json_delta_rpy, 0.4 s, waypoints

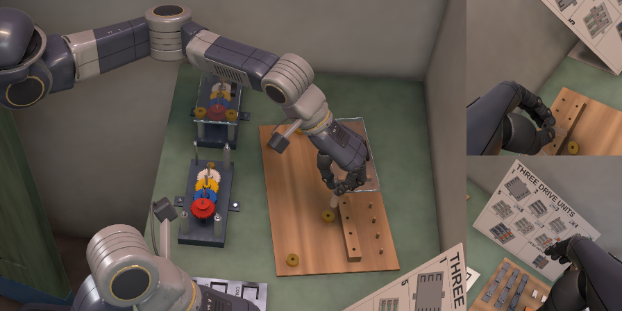R 491 -240 305, 0 0 -100, 100 0 0, 96, tips 15 -12 123, 21 106 124, 4 106 125, -13 107 122, -28 104 102. L 653 156 149, 2 1 -100, -94 34 -2, 3, tips 15 -38 124, 24 -53 125, 6 -59 125, -10 -42 56, -22 -42 51. Base. Camera 523 -634 1166, -5 64 -77, 100 9 1

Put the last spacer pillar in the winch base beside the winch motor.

{"right": {"position": {"x": 0.1, "y": 0.0, "z": 0.0}, "rotation": {"roll": -0.1, "pitch": -0.1, "yaw": 0.0}}, "left": {"position": {"x": -129.2, "y": 58.5, "z": 22.7}, "rotation": {"roll": -0.1, "pitch": -0.6, "yaw": 9.8}, "grip": 0.00, "thumb": {"thumb_x": 1.8, "thumb_y": -13.3, "thumb_z": -5.0}, "index": {"index_x": -1.6, "index_y": 5.7, "index_z": -2.3}, "middle": {"middle_x": -0.2, "middle_y": 8.7, "middle_z": -3.9}, "ring": {"ring_x": -0.2, "ring_y": -0.2, "ring_z": -0.2}, "little": {"little_x": 0.6, "little_y": 0.5, "little_z": 0.3}}, "base": {"forward": 0.0, "left": -0.1, "turn_left": 0.0}}
